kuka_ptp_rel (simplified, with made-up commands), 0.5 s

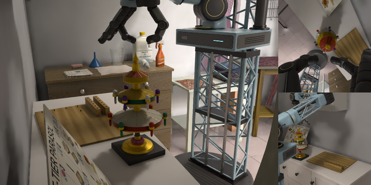R joints 31 67 91 102 -68 85 127, 672 222 1177, 1 0 -100, 55 -84 0, 33, tips 0 -30 158, 30 121 161, 0 27 160, -30 124 157. Torso joints 638. Base. Camera 1205 898 1283, -58 -76 -30, -79 61 -2

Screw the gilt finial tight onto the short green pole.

PTP_REL {A1 1.00, A2 2.31, A3 5.41, A4 7.21, A5 -0.92, A6 2.69, A7 -26.59}
GRIP(33.5)
SET_torso({t1 -1.1})
